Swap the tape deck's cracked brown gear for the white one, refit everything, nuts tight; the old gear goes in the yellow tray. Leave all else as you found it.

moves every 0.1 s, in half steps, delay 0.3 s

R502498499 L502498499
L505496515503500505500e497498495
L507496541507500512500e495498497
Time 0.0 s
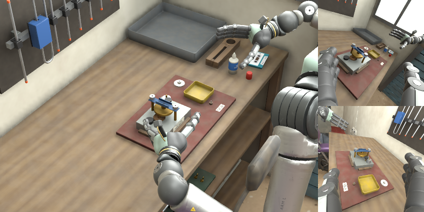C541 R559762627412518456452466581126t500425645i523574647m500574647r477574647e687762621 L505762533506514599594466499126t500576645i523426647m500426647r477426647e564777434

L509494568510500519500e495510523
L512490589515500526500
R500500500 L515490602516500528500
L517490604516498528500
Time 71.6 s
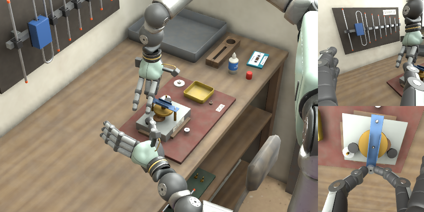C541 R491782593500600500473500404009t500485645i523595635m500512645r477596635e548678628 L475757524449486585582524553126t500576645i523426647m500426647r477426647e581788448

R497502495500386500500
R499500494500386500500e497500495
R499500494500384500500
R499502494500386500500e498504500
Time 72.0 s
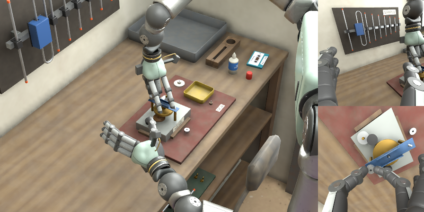C541 R491782593500600500556500417009t500485645i523592637m500512645r477593637e548673625 L475757525449486585582524553126t500576645i523426647m500426647r477426647e581788448

R500502492500386502500e498508501
R502502492498386500500e496506499
R504502491500384500500e495506497
R504502491500386500500e497502497
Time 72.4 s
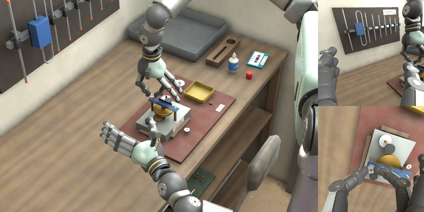C541 R491782594500600501599500488009t500486645i523592637m500513645r477593637e548672625 L475757525449487585582524553126t500576645i523426647m500426647r477426647e581789448

R506502493500386500500e496506499
R505502495500386500500e497504497
R503502497500386500500e496508499
R502504499500386500500
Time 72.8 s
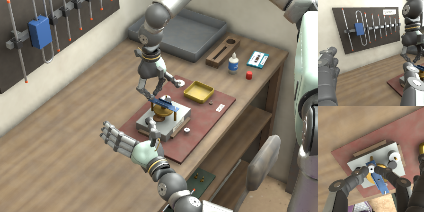C541 R490782593500600500574500567009t500487644i523592637m500514646r477593637e548673625 L475757524449487585582524553126t500576645i523426647m500426647r477426647e581788448

R502504499500386500500t500502499m500493498
R503502497500382500500
R502502499500400500500t500501500m500495499
R502496499500446500500t500501500m500499500
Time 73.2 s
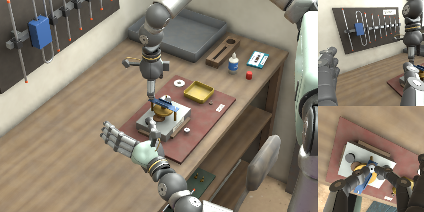C541 R491782593500600500487500599008t500489644i523592637m500514646r477593637e548671624 L475757524449486585582524553126t500576645i523426647m500426647r477426647e581788448

R502492499500498500500t500499500m500501500e500512508
R502494499500556500500e500544529
R502498500500596500500
R502498500500610500500t500496500i500505497m500501500r500504497
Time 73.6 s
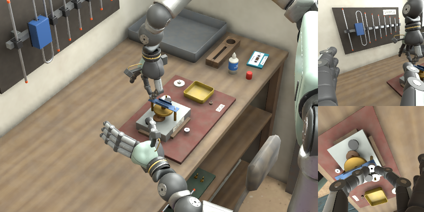C541 R491781593500600500445500584008t500488644i523592637m500514646r477593637e548668622 L475757524449486585582524553126t500576645i523426647m500426647r477426647e581788448

R502496499500610500500t500496501i500507495r500507495
R502498499500610500500t500496501i500507495m500500501r500507494
R500498498500612500500i500505496m500500501r500506495
R502500500498610500500i500504497e497516503
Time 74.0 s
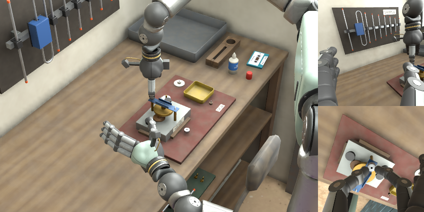C541 R491781593500600500521500598012t500486644i523596634m500515646r477596635e549677628 L475757524449487585582524553126t500576645i523426647m500426647r477426647e582788448

R502500500500610500500r500503498
R502498499500612500500t500499500i500502498r500504496
R502498499500610500500
R502498500500612500500r500502498e497504497
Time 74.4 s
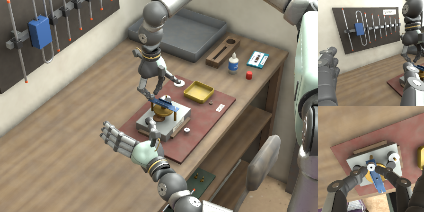C541 R491781593500600500581500558014t500484645i523602630m500515647r477599632e549681629 L475757524449487585582524553126t500576645i523426647m500426647r477426647e582788448

R500498500500610500500i500503498e497496495
R502498499500608500500e497504497
R502498499500610500500i500502498e498506500
R502498499500610500500e497498495
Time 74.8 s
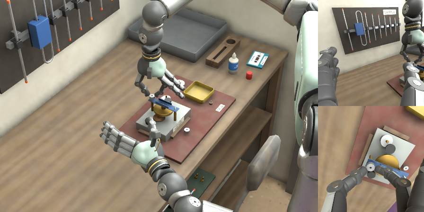C541 R491781593500600500597500478014t500483645i523600631m500515647r477602629e549684631 L475757525449487585582524553126t500576645i523426647m500426647r477426647e582788448

R502498500498610500500e499500498
R502498499498610500500e499498498
R502498499500610500500e497502497
R500498498500610500500e498504500
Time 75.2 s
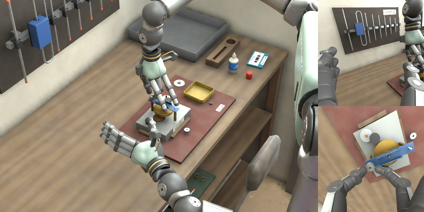C541 R491781593500600500549500413014t500483645i523603629m500515647r477602629e549684630 L475757524449486585582524553126t500576645i523426647m500426647r477426647e582788448

R502500500500612500500e499500498
R502498500500610500500
R502498499500610500500e499498498
R502498500500612500500e499496498
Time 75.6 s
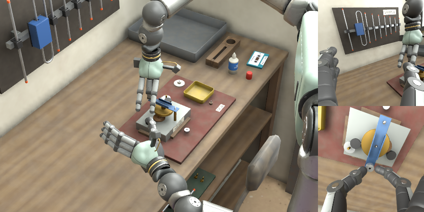C541 R491781593500600500459500409014t500483645i523603629m500515647r477602629e549684630 L475757524449487585582524553126t500576645i523426647m500426647r477426647e582789448

R502498499500612500500e499498498
R502498499498612500500e499500498
R502498500500594500500
R500498500500550500500
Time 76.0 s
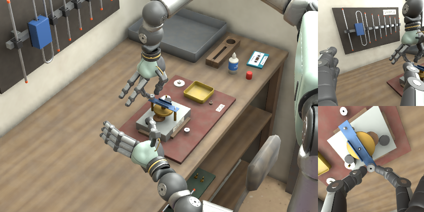C541 R491781593500600500409500460014t500483645i523603629m500515647r477602629e549683630 L475757524449486585582524553126t500576645i523426647m500426647r477426647e581788448

R502498499500514500500
hold
hold
R502506500t500502500m500497500
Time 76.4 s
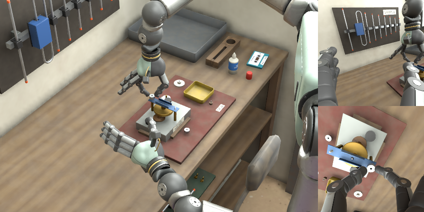C541 R490781593500600500401500512014t500483645i523603629m500515647r477602629e549684631 L475757524449487585582524553126t500576645i523426647m500426647r477426647e581789448

R501510502500492502500t500504500m500495500
R501508502500454500500t500504500m500495500
R504502501500412500500t500499500m500499499e496486491
R504502499500394500500t500504498i500498501m500491496r500499501
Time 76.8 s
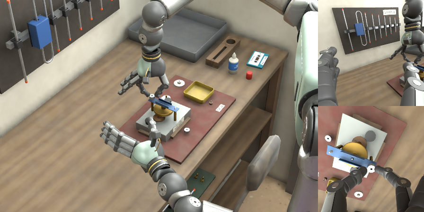C541 R491782593500600500401500512013t500484645i523603629m500514647r477602629e549685631 L475757524449486585582524553126t500576645i523426647m500426647r477426647e581789448

R504502501502390500500t500505498i500495504m500490496r500495504e497478487
R504502501502390500500i500494505r500494505
R504502501500388500500i500496503m500491497r500494505e495478485
R502502500500390500500i500496503r500495504e496488491
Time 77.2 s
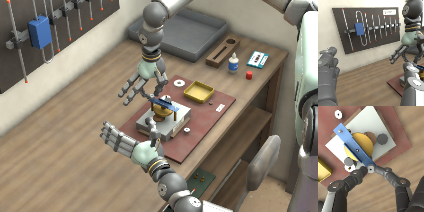C541 R491782593500600500413500451011t500485645i523601630m500513646r477602630e549682630 L475757524449486585582524553126t500576645i523426647m500426647r477426647e582788448

R502502500502388500500i500496503r500496503
R502502500502390500500e497506497
R502502500500390500500
R502502500500390500500e496508499
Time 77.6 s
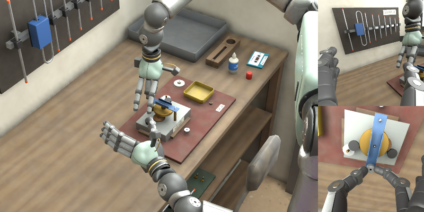C541 R491782593500600500478500403010t500485644i523596634m500513646r477595635e549678628 L475757524449486585582524553126t500576645i523426647m500426647r477426647e581788448

R502502500502390500500i500499501r500498501
R502502500502388500500e495500495
R502502499500390500500e496508499
R502502499500390500500
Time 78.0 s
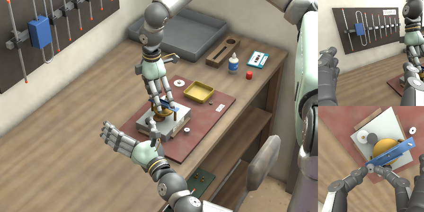C541 R491782593500600500556500417010t500485645i523593636m500513646r477594636e549678628 L475757524449486585582524553126t500576645i523426647m500426647r477426647e581789448

R500502498500396500500t500504499m500494498e496508499
R502502499500436500500t500501500m500498500
Rt500499500m500501500
R502502499500496500500
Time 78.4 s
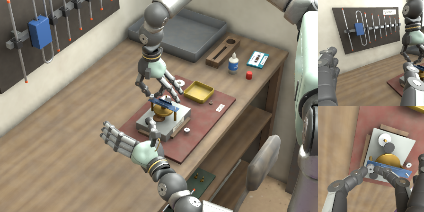C541 R491782593500600500600500494010t500485645i523593637m500513646r477592637e548678628 L475757524449486585582524553126t500576645i523426647m500426647r477426647e581788448

Rt500499500m500501500
Rt500499500
Rt500497500m500503500
Rt500496500
hold
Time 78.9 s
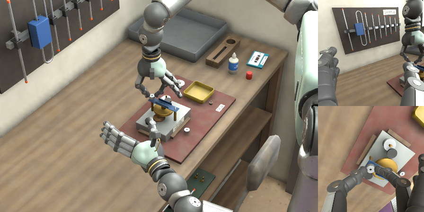C541 R491782593500600500600500504014t500483645i523593637m500515647r477592637e549678628 L475757524449486585582524553126t500576645i523426647m500426647r477426647e582788448

hold
Ri500504497m500502500r500505497
R500502498i500507495r500508495
R500504498t500502500i500509492m500498500r500510492
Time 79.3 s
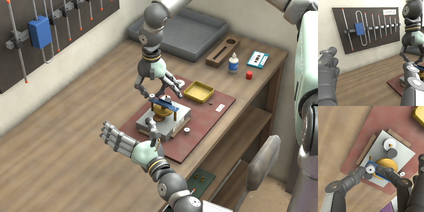C541 R491782593500600500600500504020t500480645i523593637m500517647r477592637e548678628 L475757524449486585582524553126t500576645i523426647m500426647r477426647e582788448

Rt500505500m500495500
hold
Rt500505500m500495500
Rt500501500m500498500
Rt500505498i500503497m500491497r500498502
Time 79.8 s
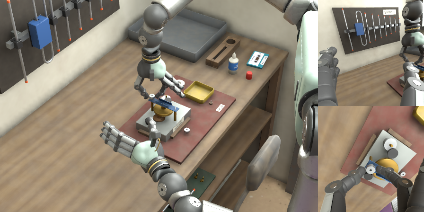C541 R491783593500600500600500504018t500481645i523600632m500516646r477601631e548679628 L475757524449486585582524553126t500576645i523426647m500426647r477426647e582788448

Rt500510496i500499500m500484493r500495504
Rt500513495i500497503m500481491r500494505
R502498500500494502500t500512495i500495503r500494505
R502498500500460502500t500513495i500496503m500481492r500494505
R502498499502424500500i500496503r500493505e497500495
R502498499502408500500i500493504r500493504
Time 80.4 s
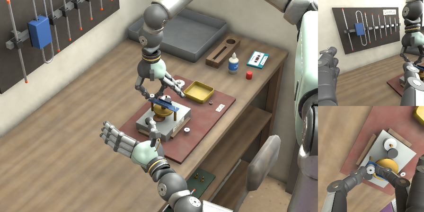C541 R491783593500600500600500504012t500484645i523595636m500513646r477599632e548679628 L475757524449486585582524553126t500576645i523426647m500426647r477426647e582788448

R502498500500404500500i500497502r500493504e497504497
R502496500500406500500i500498501r500493504e498504500
R502498499500406500500i500497502m500481491r500493504
R502498499501406502500e497502497
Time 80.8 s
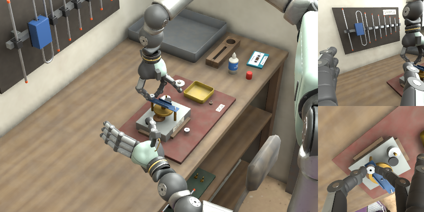C541 R491783593500600500587500550011t500484645i523590639m500513646r477591638e548678628 L475757524449486585582524553126t500576645i523426647m500426647r477426647e581789448

R502496499501404502500i500497502r500494503
R502498499500404500500i500499500r500495503
R502496499500410500500
R500494498500444500500
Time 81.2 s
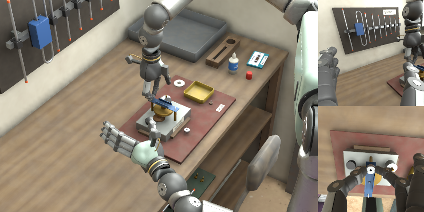C541 R491783593500600500533500594011t500484645i523586642m500513646r477583642e548678628 L475757524449486585582524553126t500576645i523426647m500426647r477426647e581788448

R502492499i500497501r500498501
R502492499
R502490499i500495502
Ri500495502
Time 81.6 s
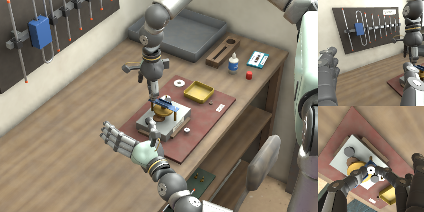C541 R491783593500600500473500596011t500484645i523584642m500513646r477579645e548675626 L475757524449486585582524553126t500576645i523426647m500426647r477426647e582788448

hold
hold
R502496500
R500492500500502500500
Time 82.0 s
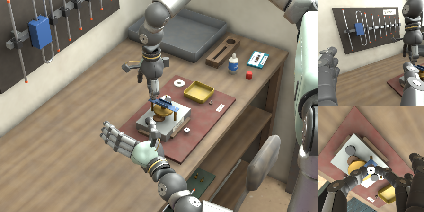C541 R491781593500600500473500596011t500484645i523580644m500513646r477578645e549674626 L475757524449486585582524553126t500576645i523426647m500426647r477426647e582788448

R484492496500518500500
R467498492502534500500
R451522489502546500500
R443550487502550500500
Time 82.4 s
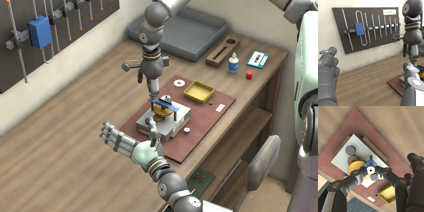C541 R489780593500600500479500598011t500484645i523577645m500513646r477578645e548674625 L475757524449486585582524553126t500576645i523426647m500426647r477426647e582788448

R445570487502546500500
R457576490501538502500
R475568494501528502500
R490552498501516502500
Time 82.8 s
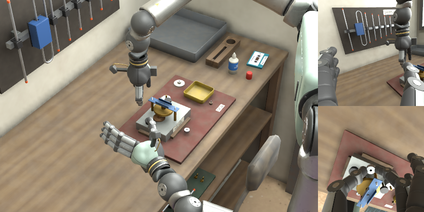C541 R478790591501600502513498599011t500484645i523577645m500513646r477578645e539684616 L475757524449487585582524553126t500576645i523426647m500426647r477426647e582788448

R498534500500508502500
R502522500
R502514500
R502510499
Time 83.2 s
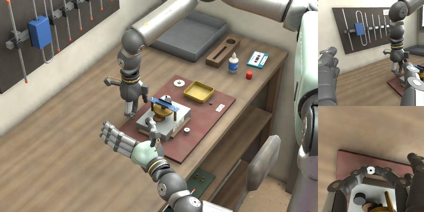C541 R474802590500600502527498596011t500484645i523577645m500513646r477578645e535692612 L475757524449486585582524553126t500576645i523426647m500426647r477426647e582788448

R502504499
hold
hold
Rt500509496m500485494
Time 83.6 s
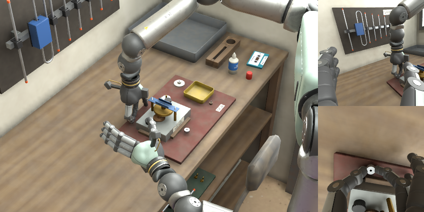C541 R474805590500600502528498596011t500484645i523577645m500513646r477578645e535695612 L475757524449486585582524553126t500576645i523426647m500426647r477426647e582788448

Rt500503499m500495498
Rt500499500m500501500
hold
Rt500499500
Rt500499500m500500499
Rt500496500m500502500
Rt500495500m500503500
Rt500494500m500503500
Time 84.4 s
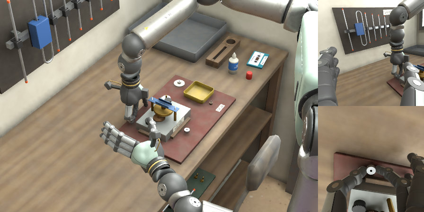C541 R474805590500600502528498596015t500483645i523577645m500516647r477578645e535695612 L475757524449486585582524553126t500576645i523426647m500426647r477426647e582788448

Rm500502500
R502496499t500495501
R502484500t500493501i500512494m500504500r500512494
R502468500502500500500t500495501i500514492r500514492
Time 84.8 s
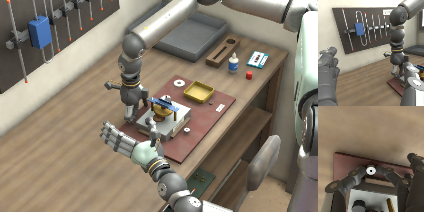C541 R474805590500600502528498596021t500480644i523577645m500518646r477578645e535695612 L475757524449486585582524553126t500576645i523426647m500426647r477426647e582788448

R506446499503502505500t500499500i500517490r500517489
R515428497506506510500i500515490r500515489
R527418498510510517500t500502500i500512492
R540418495513514524500i500507494r500507494
